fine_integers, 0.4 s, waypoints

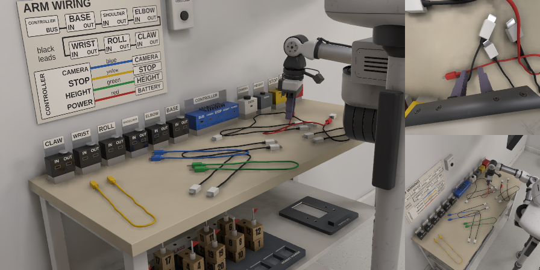R 688 -288 23, 8 5 -100, -45 89 0, 25. Base. Camera -255 920 460, 72 -63 -31, -67 -74 -6
68790,-28840,2254,-7029,29682,380,2497,0,0,0

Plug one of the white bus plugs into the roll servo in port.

69344,-25957,5979,-8799,29068,538,2498,-14,-9,-1
